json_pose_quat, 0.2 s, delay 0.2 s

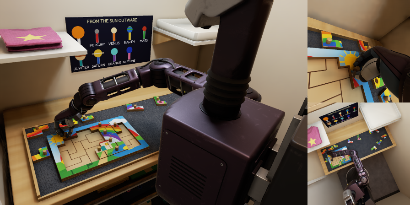R 595 18 37, 0 4 -100, 85 52 2, 12, tips 13 27 104, 20 50 105, 6 52 105, -8 35 52, -18 34 47. Base. Camera -66 323 572, 55 -68 -49, -75 -66 7
{"arm": {"position": [0.595, 0.018, 0.037], "rotation": [0.008, -0.488, -0.872, -0.016], "gripper": 0.012, "thumb": [0.013, 0.027, 0.104], "index": [0.020, 0.050, 0.105], "middle": [0.006, 0.052, 0.105], "ring": [-0.008, 0.035, 0.052], "little": [-0.018, 0.034, 0.047]}, "base": [0.000, 0.000, 0.000]}

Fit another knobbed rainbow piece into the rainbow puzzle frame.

{"arm": {"position": [0.602, 0.002, 0.061], "rotation": [0.009, -0.489, -0.872, -0.014], "gripper": 0.015, "thumb": [0.013, 0.025, 0.105], "index": [0.020, 0.054, 0.105], "middle": [0.006, 0.055, 0.105], "ring": [-0.008, 0.035, 0.053], "little": [-0.018, 0.033, 0.048]}}
